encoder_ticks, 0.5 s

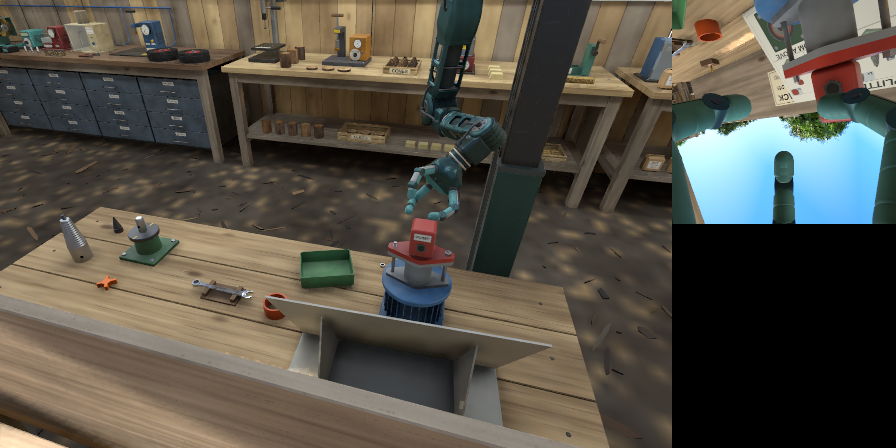R joints -121 -18 119 -46 -102 17, 109 322 236, 39 84 -38, -54 54 65, 60, tips 0 -38 144, 33 19 144, -33 19 144. Torso joints 834. Base. Camera 50 1076 692, 27 -78 -56, -95 -32 -1
675,1846,3400,1525,890,2245,60,0,-38,144,33,19,144,-33,19,144,834,0,0,2048

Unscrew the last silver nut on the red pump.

714,2027,3397,1815,809,2743,61,0,-39,144,33,19,144,-33,19,145,834,0,0,2048
